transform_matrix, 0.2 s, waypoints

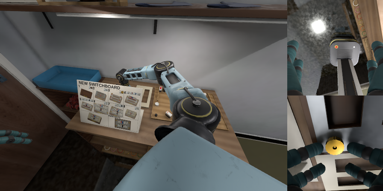R 513 -433 41, -8 -3 -100, 33 -94 0, 30, tips 18 -23 109, 19 24 109, -19 23 109, -19 -23 109. L 523 142 271, 0 0 -100, 0 -100 0, 112, tips 19 66 131, 19 -66 131, -19 -66 131, -19 66 131. Base. Head -54 46. Camera 101 -67 626, 40 -57 -72, -81 -58 0
right matrix: 0.940 0.333 -0.079 0.513 0.331 -0.943 -0.031 -0.433 -0.084 0.003 -0.996 0.041; gripper: 0.030; thumb: 0.018 -0.023 0.109; index: 0.019 0.024 0.109; middle: -0.019 0.023 0.109; ring: -0.019 -0.023 0.109
left matrix: 1.000 0.000 -0.002 0.523 0.000 -1.000 0.002 0.142 -0.002 -0.002 -1.000 0.271; gripper: 0.112; thumb: 0.019 0.066 0.131; index: 0.019 -0.066 0.131; middle: -0.019 -0.066 0.131; ring: -0.019 0.066 0.131
base: 0.000 0.000 0.000
head: -0.949 0.799

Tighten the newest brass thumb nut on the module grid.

right matrix: 0.543 0.838 -0.050 0.521 0.834 -0.546 -0.078 -0.443 -0.092 0.001 -0.996 0.041; thumb: 0.018 -0.023 0.110
head: -0.946 0.799
